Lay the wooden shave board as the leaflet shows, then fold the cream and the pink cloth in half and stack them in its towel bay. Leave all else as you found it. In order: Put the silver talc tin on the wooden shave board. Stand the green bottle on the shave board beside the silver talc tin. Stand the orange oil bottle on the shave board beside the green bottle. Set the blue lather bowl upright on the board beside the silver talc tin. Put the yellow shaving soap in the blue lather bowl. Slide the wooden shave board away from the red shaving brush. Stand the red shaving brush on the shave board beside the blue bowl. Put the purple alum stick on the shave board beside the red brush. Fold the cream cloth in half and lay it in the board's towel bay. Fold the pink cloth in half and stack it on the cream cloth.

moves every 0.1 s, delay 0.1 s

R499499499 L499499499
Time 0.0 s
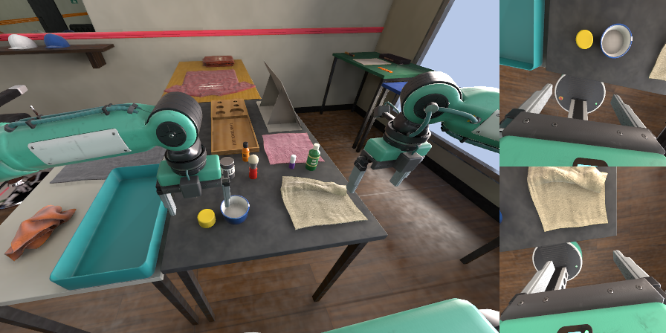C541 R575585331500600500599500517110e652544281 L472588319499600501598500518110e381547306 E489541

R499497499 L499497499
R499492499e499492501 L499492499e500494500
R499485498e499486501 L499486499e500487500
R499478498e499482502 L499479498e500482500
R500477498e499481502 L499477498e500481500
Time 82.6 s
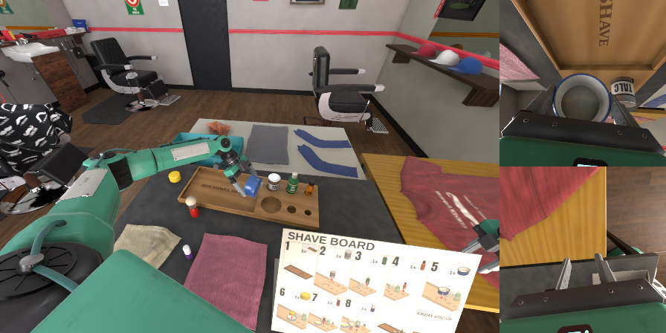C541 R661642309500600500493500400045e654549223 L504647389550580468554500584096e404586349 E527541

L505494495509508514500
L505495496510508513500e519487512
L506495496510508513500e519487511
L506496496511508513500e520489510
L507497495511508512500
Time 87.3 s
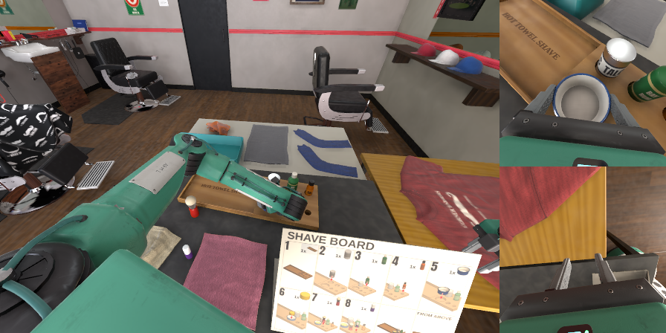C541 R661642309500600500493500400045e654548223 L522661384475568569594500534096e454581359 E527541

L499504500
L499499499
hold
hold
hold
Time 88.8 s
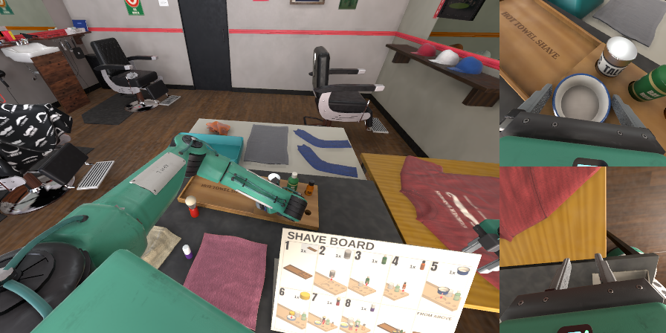C541 R661642309500600500493500400045e654548223 L522662384475568569594500534110e454582359 E527541

L499490499
L499479500
L497470501
L484470506498500499500e479479505
L469475511494500498500e463479504
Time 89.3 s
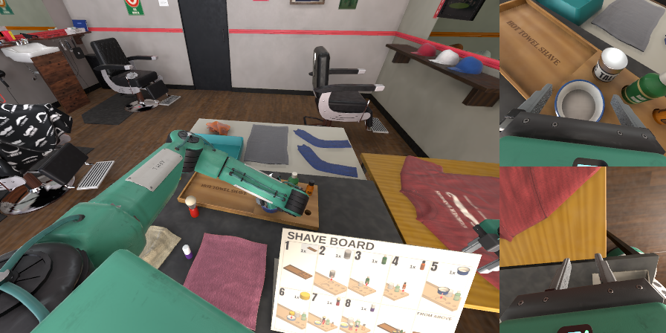C541 R661642309500600500493500400045e654548223 L521652384476569569594500533110e448575361 E527541

L458484515492500497500e451483501
L452493518491500497500e447487497
L450499518491499497500e446491493
L450500518491499496467e449491490
L450501518491500496500e451492487
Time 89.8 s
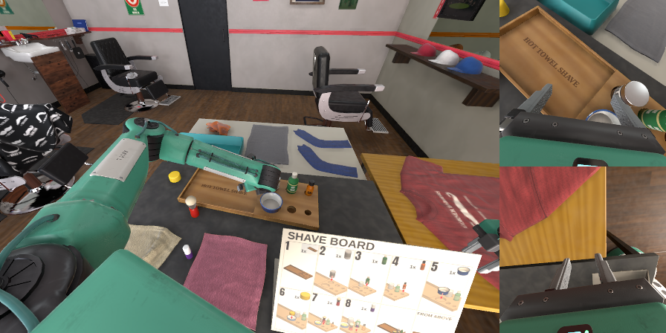C541 R661642309500600500493500400045e654548223 L498646394480580557594500534108e419567358 E527541

L450501519492500497500e454493485
L450502518492500497500e459494484
L450502518491499497500
L451502518491499497500
L451503518491500497500
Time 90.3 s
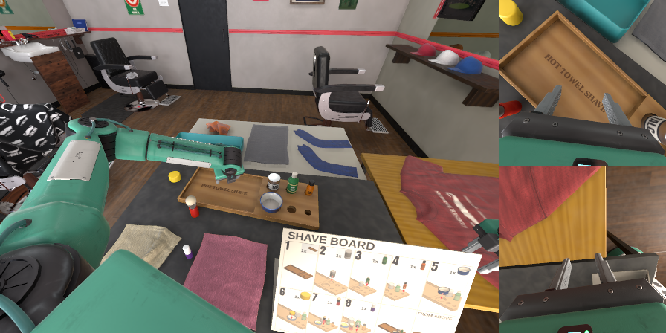C541 R661642309500600500493500400045e655548223 L471647405485589542594500534077e396564349 E527541

L450504518491500497500e474496484
L450504518491500496500e479496486
L451503518492500496500e483498488
L451504517492499497500e489499492
L451505517491499498500
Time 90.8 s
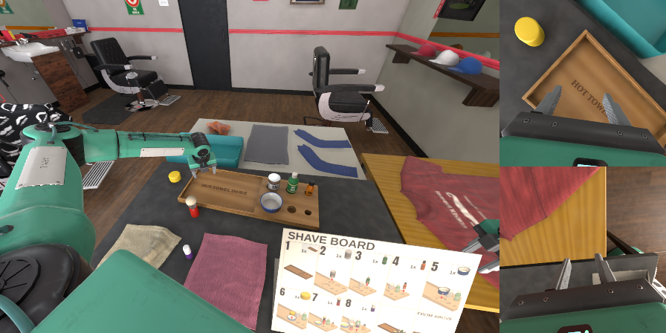C541 R661642310500600500493500400045e655549223 L443650415491596526594499534077e384563341 E527541

L452505518491500497500
L451506517492500497500
L451507517492500497500
L453508517492500497500
L456510516492500497500
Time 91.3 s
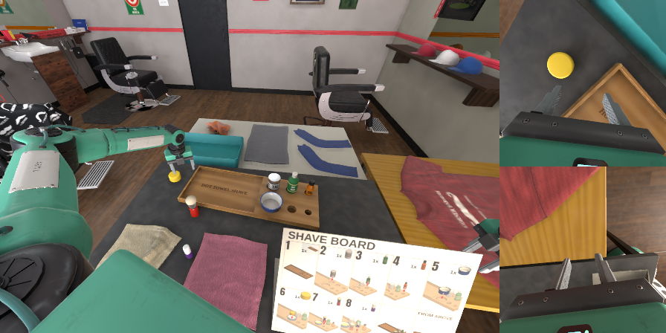C541 R662642310500600500493500400045e655548223 L416654426497600509594500535077e384566341 E527541

L467510511494500498500
L480509506496500499500e517509511
L490506502498500500500e513504508
hold
L500498499
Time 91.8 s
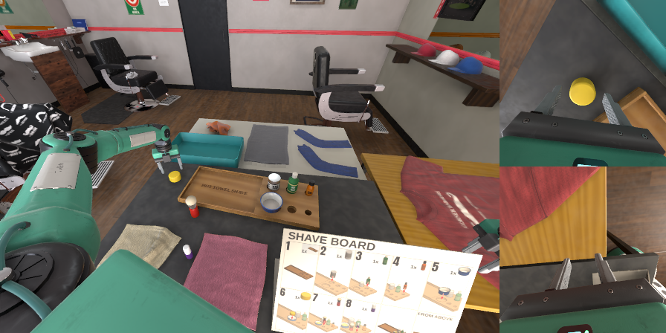C541 R661642309500600500493500400045e655548223 L403660431500600500594500535077e390570344 E527541

hold
hold
hold
L501499499
hold
L501498498
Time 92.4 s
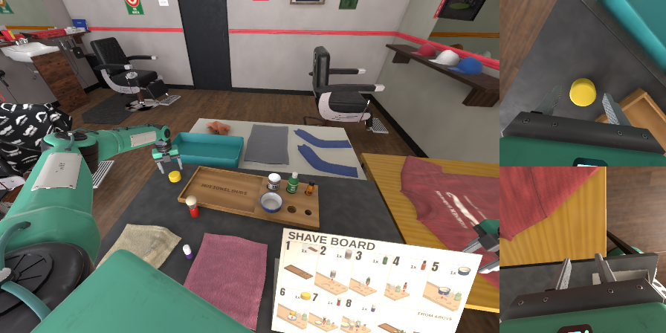C541 R661642309500600500493500400045e655548223 L404659431500600500594500535077e390570344 E527541

hold
hold
L500499499
L501502497
L504507494
L504511493
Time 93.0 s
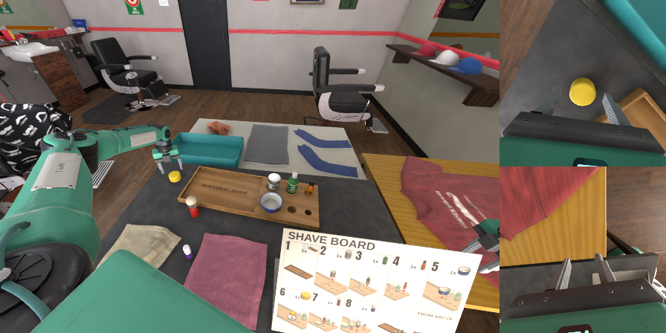C541 R661642309500600500493500400045e655548223 L404660430500600500594500535077e389570344 E527541

L502513495
L501510497
L501504498
hold
hold
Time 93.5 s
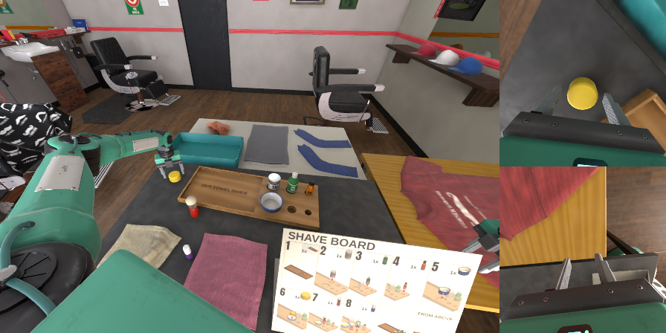C541 R661642309500600500493500400045e655548223 L405666429500600500594500535077e390572344 E527541

L500498499500500500460
L500499499500500500460
L500499499500500500460
L500499499500500500490
L500498499500500500490
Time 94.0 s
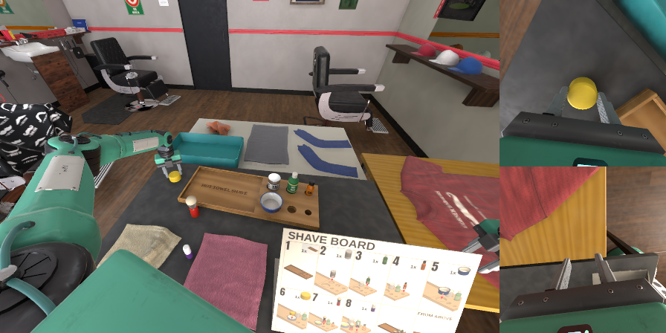C541 R661642309500600500493500400045e655548223 L405666429500600500594500535054e390572344 E527541

L500490499500500500490
L503481498
L518477492
L535478485
L545481481e497487499
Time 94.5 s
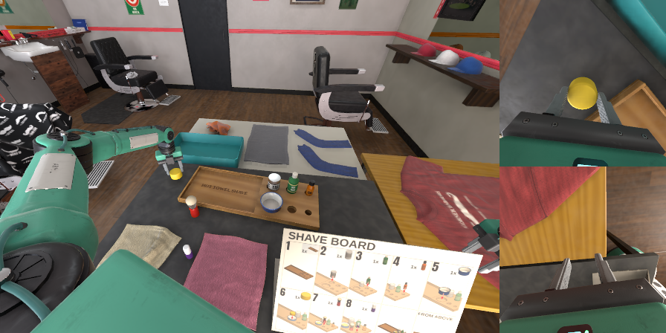C541 R662642309500600500493500400045e655548223 L413657426500600500594500535053e387568342 E527541

L549486480
L549489480
L550490480
L550490480
L550491479e514496510
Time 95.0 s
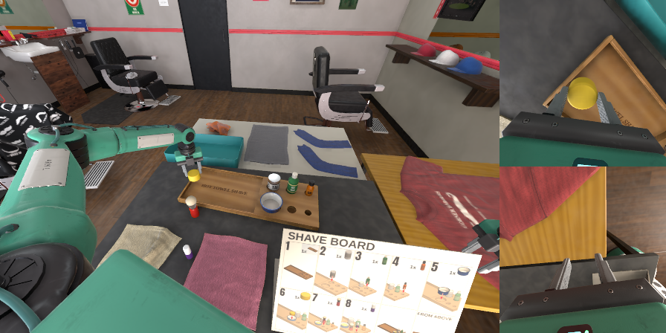C541 R661643309500600500493500400045e655549223 L440652415500600500594500535053e388565343 E527541

L550491479e518496513
L550492480e518498512
L550493480e522500514
L550493480e524499514
L550493479
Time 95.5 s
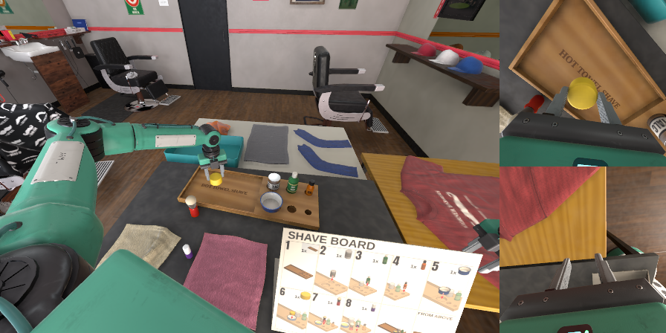C541 R661642309500600500493500400045e655548223 L468648404500600500594500535053e397563350 E527541

L549494479
L549495480
L550495480e533499514
L550496480
L550496480
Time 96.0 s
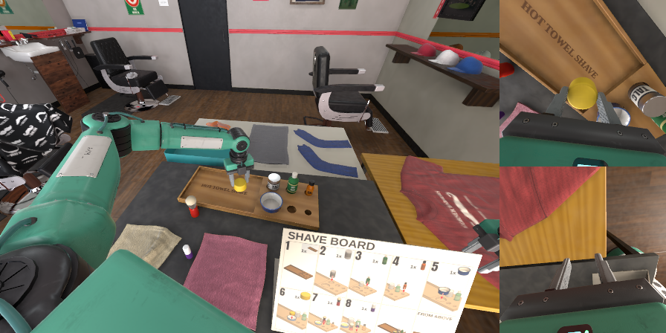C541 R661642309500600500493500400045e654548223 L496645393499600500594500535053e414563357 E527541

L550498479
L548500480e540503509
L545503481e542502508
L539506484
L524510489
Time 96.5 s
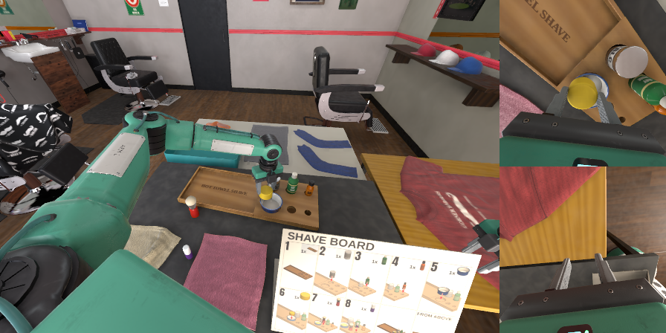C541 R661642309500600500493500400045e654548223 L521647382499600500594501535053e434565361 E527541

L509512496500501499500
L500509499
hold
L499499499
hold
